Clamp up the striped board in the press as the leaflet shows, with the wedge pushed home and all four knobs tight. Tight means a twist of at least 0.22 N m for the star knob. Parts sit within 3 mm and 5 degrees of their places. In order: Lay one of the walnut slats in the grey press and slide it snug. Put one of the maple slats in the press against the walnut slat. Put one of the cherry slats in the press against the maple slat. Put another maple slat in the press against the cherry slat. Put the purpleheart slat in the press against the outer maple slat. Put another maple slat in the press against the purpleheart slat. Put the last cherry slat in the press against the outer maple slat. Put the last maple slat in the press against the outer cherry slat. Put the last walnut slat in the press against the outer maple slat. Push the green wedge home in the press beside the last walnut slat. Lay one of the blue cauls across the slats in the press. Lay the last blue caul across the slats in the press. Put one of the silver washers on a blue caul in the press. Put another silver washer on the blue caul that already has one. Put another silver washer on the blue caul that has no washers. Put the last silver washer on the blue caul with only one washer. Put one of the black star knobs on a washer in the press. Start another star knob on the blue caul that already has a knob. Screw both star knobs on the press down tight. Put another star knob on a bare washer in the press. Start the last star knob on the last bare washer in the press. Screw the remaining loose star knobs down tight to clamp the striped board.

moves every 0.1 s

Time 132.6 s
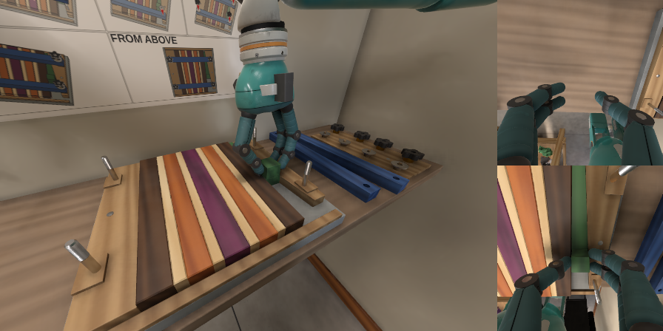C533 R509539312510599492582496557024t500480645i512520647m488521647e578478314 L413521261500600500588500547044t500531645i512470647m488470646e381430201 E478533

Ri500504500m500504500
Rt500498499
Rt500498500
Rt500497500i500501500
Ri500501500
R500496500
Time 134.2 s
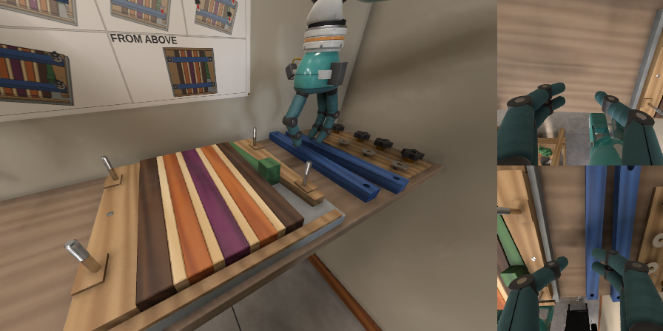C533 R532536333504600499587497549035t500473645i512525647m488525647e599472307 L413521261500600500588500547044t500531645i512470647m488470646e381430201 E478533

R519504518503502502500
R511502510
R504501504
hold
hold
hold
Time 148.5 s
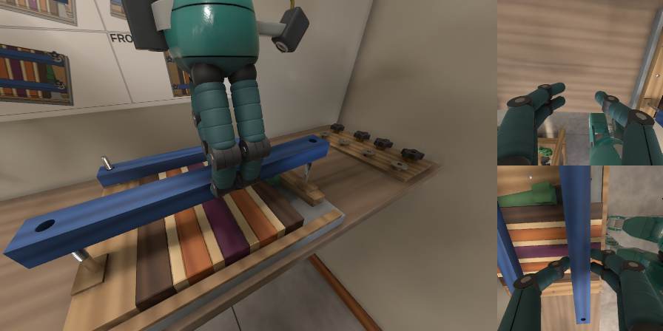C533 R494526288501600497548497412024t500479645i512520646m488520647e563474315 L413521261500600500588500547044t500531645i512470647m488470646e381430201 E478533

hold
hold
R501500501499500500500
R501500501498500500500
R501501501498500501500
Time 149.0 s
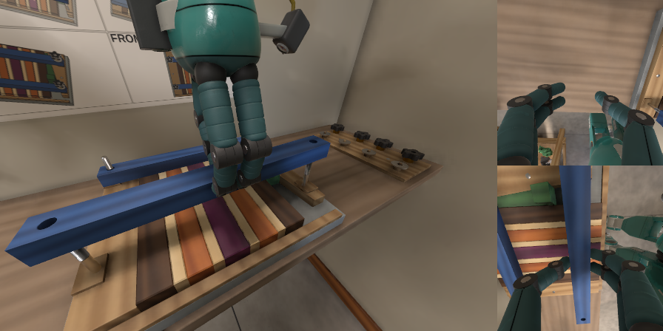C533 R494526288501600495548495412024t500479645i512520646m488520647e563474315 L413521261500600500588500547044t500531645i512470647m488470646e381430201 E478533

R501501500498500501500
R501501500498500501500
hold
R501500500499500500500
R500500500
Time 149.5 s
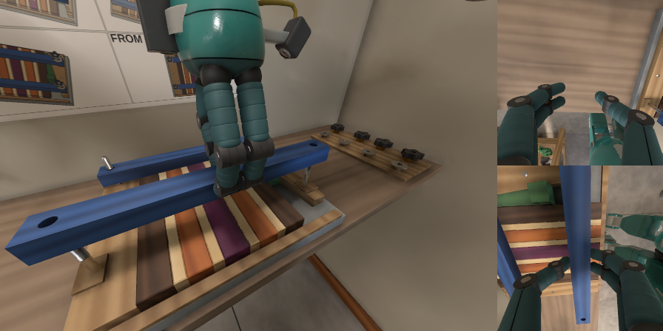C533 R495526288500600493548494412024t500479645i512520646m488520647e565475315 L413521261500600500588500547044t500531645i512470647m488470646e381430201 E478533

R500502500
R500504500
R500506500
R500508500
R500512500
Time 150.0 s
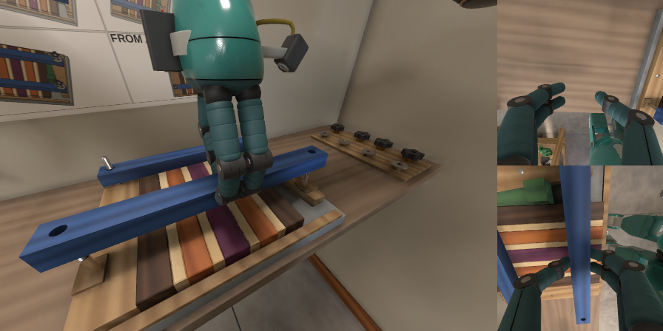C533 R495529288500600493548493412024t500479645i512520646m488520647e565477315 L413521261500600500588500547044t500531645i512470647m488470646e381430201 E478533

R500515500
R500516500
R500515500
R500512500
R500509500
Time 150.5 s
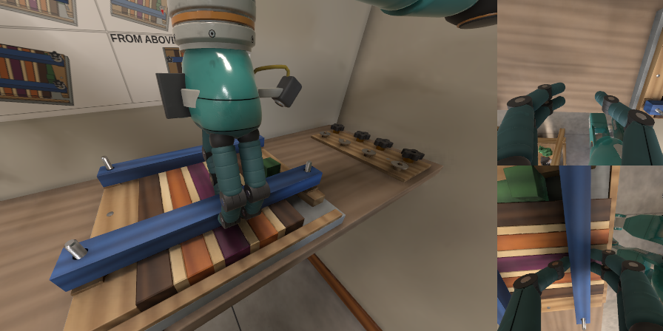C533 R495537288500600492548493413024t500479645i512520646m488520647e566481314 L413521261500600500588500547044t500531645i512470647m488470646e381430201 E478533

hold
R500501500
hold
R500500500
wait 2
Rt500512496i500491497m500490497
Rt500501500i500499500m500499500
Rt500499500i500501500m500501500
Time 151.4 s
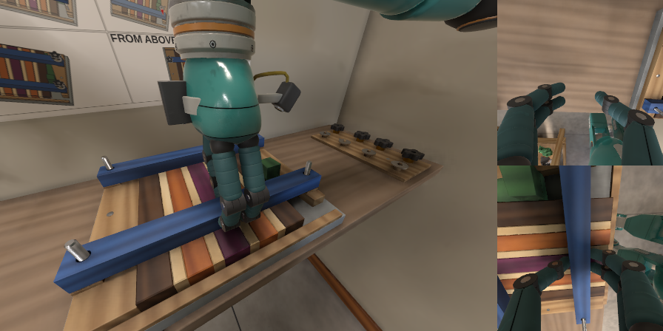C533 R495538288500600493548493412025t500479645i512521646m488520647e566482314 L413521261500600500588500547044t500531645i512470647m488470646e381430201 E478533

Rt500498500i500503500m500503500
Rt500497500i500503500m500503500
Rt500492500i500508500m500509500
Rt500490500i500509500m500510500
hold
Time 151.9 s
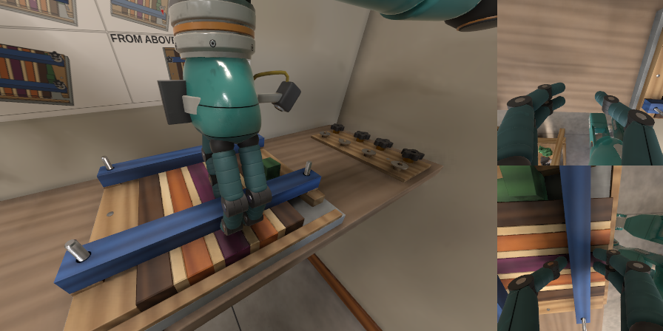C533 R495538288500600493548493412038t500472645i512527647m488527647e566482314 L413521261500600500588500547044t500531645i512470647m488470646e381430201 E478533

Ri500504500
Ri500502500
R500496500
R500488500
R506478503
